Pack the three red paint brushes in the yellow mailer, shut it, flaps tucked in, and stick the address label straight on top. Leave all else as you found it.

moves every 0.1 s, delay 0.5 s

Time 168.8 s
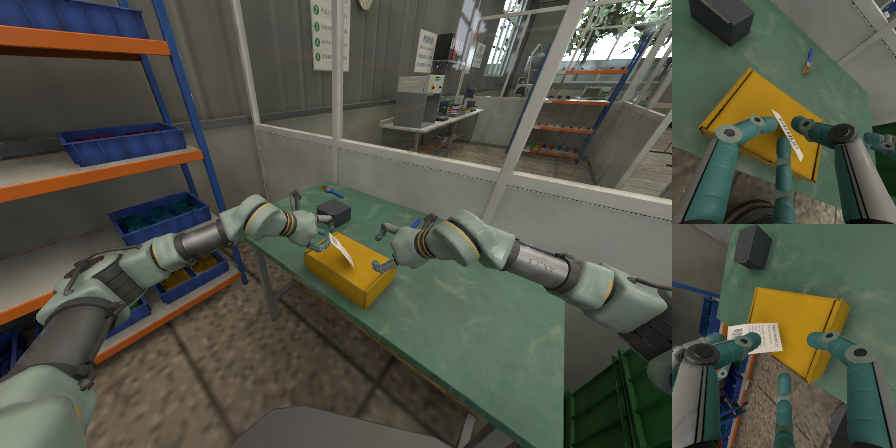C533 R530592366464567565532575442061t500462647i533519647m467520646e610566292 L491591385557558558565425512020t500518647i515491646m485491646e397572319

R508509515500487500500t500501500i499499500m501499500 L508482502498497498500
R508510517500486500500t500507499i492495498m507495498 L512485503495494496500
R508511517501486500500t500500501i501501501m500500501 L515489504493492494500
R507510516500487500500t500502499i496498499m504498499 L517493505491490493500
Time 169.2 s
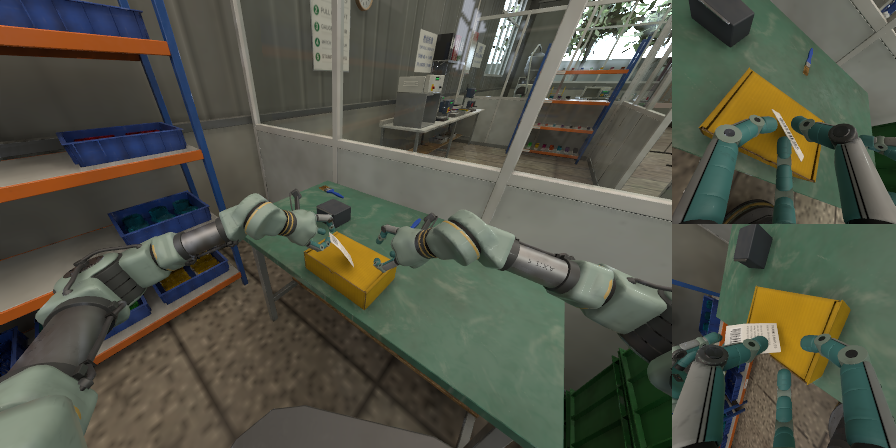C533 R530593367463567565533574442044t500471647i526515647m473516646e610566291 L491591385557558558565425512019t500518647i515491646m485491646e397572319

R507509514500489500500t500498501i503502502m499501502 L518495504490490492500
R505506510500491500500m499501501 L519497504490489492500
R504504506501494500500 L518497504491489492500m501500500
Ri501501500 L518497503491490493500
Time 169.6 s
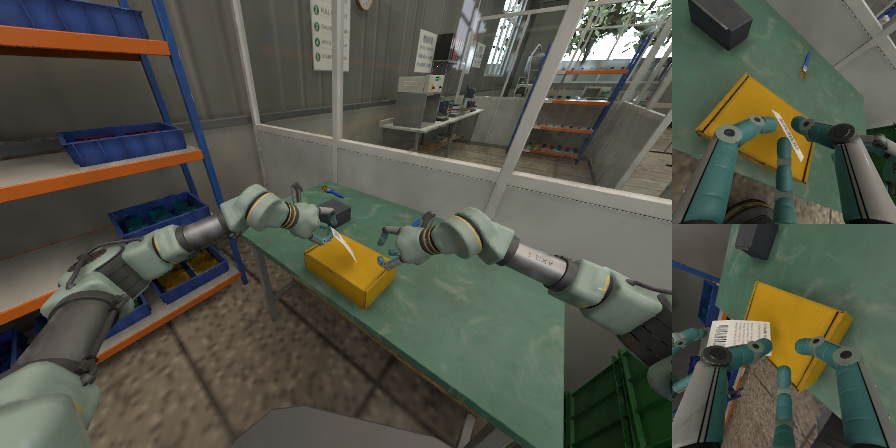C533 R532596371456567560540574446032t500476646i520512646m479512645e610568291 L493586386557558558564424514020t500518647i515491646m484491646e399569321

L515497503492491493500
R500499499500499500500 L512498502494493495500
L508499501496495496500
L504499500
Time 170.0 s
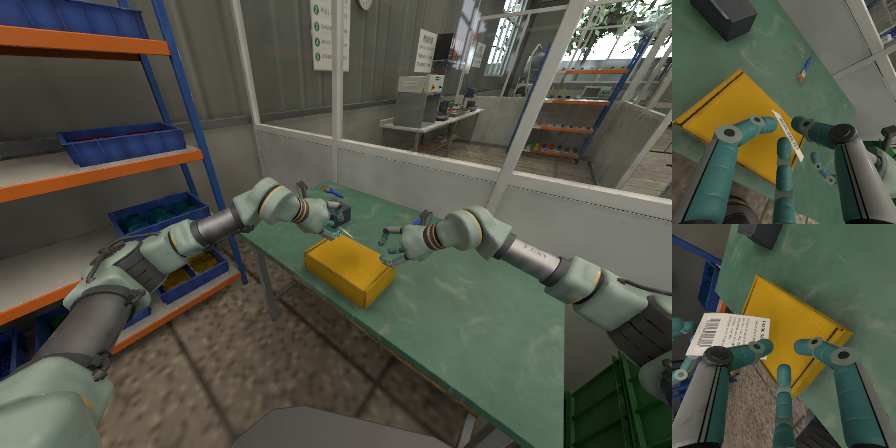C533 R534600377447567552548574453029t500477646i519511646m480512646e609569292 L498584388555560558554421530020t500518647i515491646m484491646e405569324

hold
hold
hold
hold
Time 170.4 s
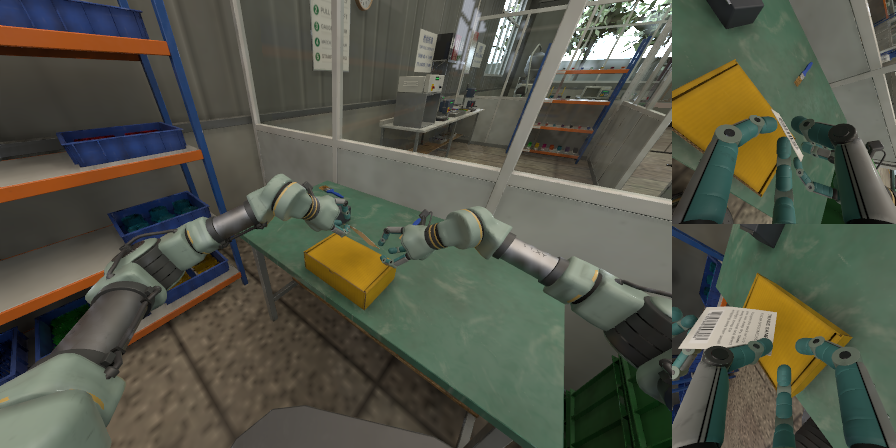C533 R534601378446567551549574455031t500476646i520512647m480512646e609570292 L504583389554561558544421542020t500518647i515491646m485491646e411570327

hold
R499498499
Lm499500500
hold
